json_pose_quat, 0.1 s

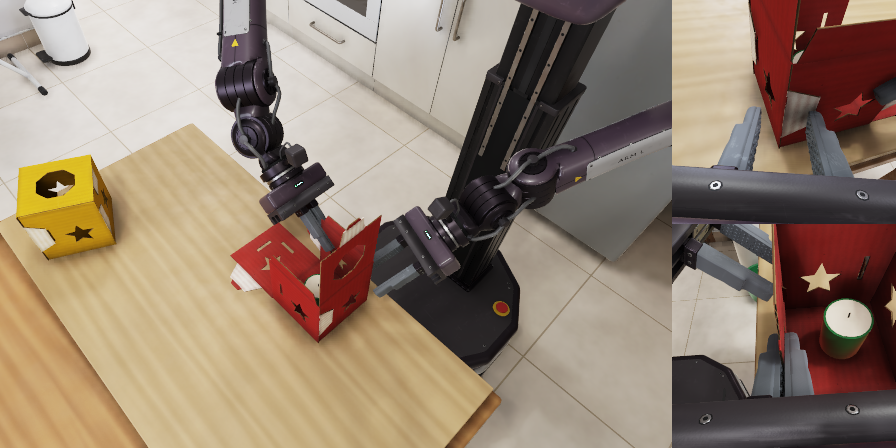R 424 -31 838, 0 82 -57, 100 1 1, 1. L 413 64 829, 81 -30 -50, -35 -94 -1, 36. Base. Camera 763 289 1495, -45 -41 -79, -72 70 5
{"right": {"position": [0.424, -0.031, 0.838], "rotation": [0.326, -0.624, -0.629, -0.329], "gripper": 0.001}, "left": {"position": [0.413, 0.064, 0.829], "rotation": [0.085, 0.853, -0.154, 0.492], "gripper": 0.036}, "base": [0.000, 0.000, 0.000]}

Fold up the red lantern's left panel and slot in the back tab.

{"right": {"position": [0.422, -0.031, 0.838], "rotation": [0.327, -0.622, -0.631, -0.329], "gripper": 0.000}, "left": {"position": [0.415, 0.072, 0.830], "rotation": [0.085, 0.853, -0.153, 0.492]}}
